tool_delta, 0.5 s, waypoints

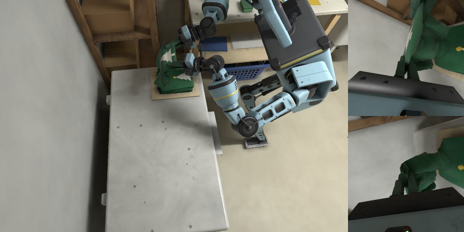R -46 863 848, -90 38 -22, 38 92 3, 11. L -34 859 731, -90 34 27, 37 93 4, 8. Base. Camera 1940, -2 88 48, 100 3 0

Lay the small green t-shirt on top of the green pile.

R501500500500501500499 L498500499500499500497 B500494500
